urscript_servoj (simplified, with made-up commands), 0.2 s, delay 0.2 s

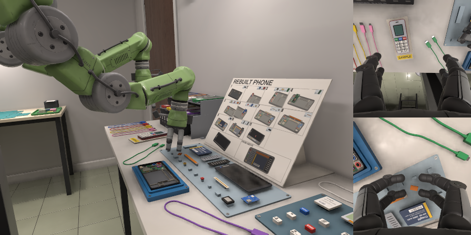R joints -29 22 13 64 140 132 96, 473 63 25, -16 7 -99, 40 92 0, 25, tips 18 -21 130, 18 20 131, -18 20 131, -18 -21 130. L joints 15 -32 88 59 64 -153 140, 432 290 173, 0 0 -100, 0 -100 0, 126, tips 18 74 147, 18 -74 147, -18 -74 147, -18 74 147. Torso joints 730. Base. Camera 207 -693 303, 34 92 -19, 93 -36 -5
right: servoj([-0.5131, 0.3770, 0.2262, 1.1252, 2.4368, 2.3077, 1.6768])
right: rq_move(204)
right: set_thumb([0.018, -0.021, 0.130])
right: set_index([0.018, 0.020, 0.131])
right: set_middle([-0.018, 0.020, 0.131])
right: set_ring([-0.018, -0.021, 0.130])
left: servoj([0.2551, -0.5651, 1.5377, 1.0333, 1.1250, -2.6740, 2.4408])
left: rq_move(0)
left: set_thumb([0.018, 0.074, 0.147])
left: set_index([0.018, -0.074, 0.147])
left: set_middle([-0.018, -0.074, 0.147])
left: set_ring([-0.018, 0.074, 0.147])
set_torso([0.730])
set_base([0.000, 0.000, 0.0000])

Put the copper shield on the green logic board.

right: servoj([-0.5138, 0.4088, 0.2011, 1.0995, 2.4645, 2.2697, 1.7354])
right: rq_move(205)
right: set_middle([-0.018, 0.021, 0.131])
left: servoj([0.2555, -0.5643, 1.5378, 1.0316, 1.1259, -2.6742, 2.4409])
set_base([0.000, 0.000, 0.0001])
